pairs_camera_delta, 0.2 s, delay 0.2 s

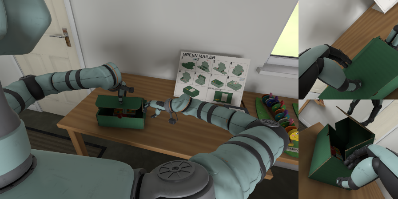R -1 72 731, -41 60 69, -78 -62 8, 30, tips 12 19 104, 18 62 105, 3 61 105. L -122 -6 667, -3 76 65, -7 65 -76, 40, tips 13 -14 104, 18 -66 105, 3 -67 105. Base. Camera 1323, 3 -81 -58

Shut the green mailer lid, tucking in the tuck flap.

R: position x=-1 y=+3 z=+2 rotation rx=-0.3 ry=+0.2 rz=-0.2 grip=-1 thumb thumb_x=+0 thumb_y=+0 thumb_z=+0 index index_x=+0 index_y=-2 index_z=+0 middle middle_x=+0 middle_y=+0 middle_z=+0 | L: position x=-2 y=+0 z=+2 rotation rx=+0.0 ry=+0.0 rz=-0.1 grip=-5 thumb thumb_x=+0 thumb_y=-1 thumb_z=+0 index index_x=+0 index_y=+4 index_z=+0 middle middle_x=+0 middle_y=+3 middle_z=+0 | base forward=+0 left=+0 turn_left=+0.0
